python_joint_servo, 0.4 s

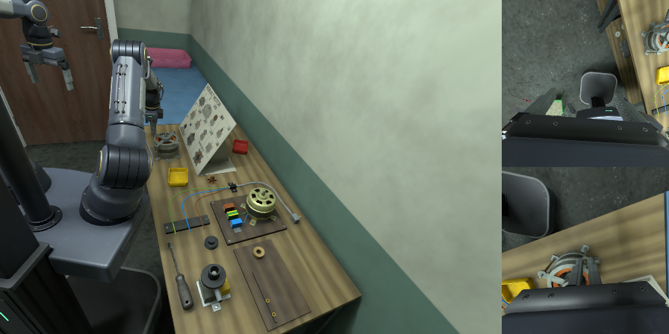R joints -29 63 -27 72 5 54 -93, 569 -65 96, 0 0 -100, 97 26 0, 9. L joints -23 6 -8 103 -19 77 20, 381 203 340, 0 0 -100, 0 -100 0, 110. Torso joints 560. Base. Camera -441 -504 780, 79 -4 -61, 9 -98 18
right.servo_j([-0.511, 1.099, -0.469, 1.257, 0.095, 0.936, -1.632])
right.gripper.move(0.009)
left.servo_j([-0.397, 0.102, -0.146, 1.792, -0.333, 1.352, 0.341])
left.gripper.move(0.110)
torso.move(0.560)
base.move(0.000, 0.000, 0.000)

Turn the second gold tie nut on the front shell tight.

right.servo_j([-0.615, 1.159, -0.668, 1.254, 0.317, 0.963, -0.868])
right.gripper.move(0.000)
